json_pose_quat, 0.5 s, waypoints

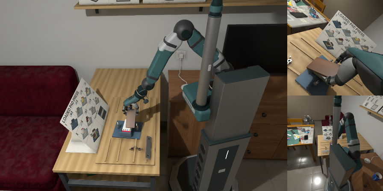R 143 523 155, -8 1 -100, 30 95 -1, 33, tips 16 13 124, 15 77 125, 6 44 63. Base. Camera -855 638 1099, 76 -15 -63, -23 -97 -4
{"arm": {"position": [0.143, 0.523, 0.155], "rotation": [0.041, -0.152, -0.988, 0.000], "gripper": 0.033, "thumb": [0.016, 0.013, 0.124], "index": [0.015, 0.077, 0.125], "middle": [0.006, 0.044, 0.063]}, "base": [0.000, 0.000, 0.000]}

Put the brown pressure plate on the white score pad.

{"arm": {"position": [0.184, 0.538, 0.118], "rotation": [0.027, -0.166, -0.986, -0.013], "gripper": 0.018, "thumb": [0.016, 0.034, 0.121], "index": [0.017, 0.057, 0.121]}}
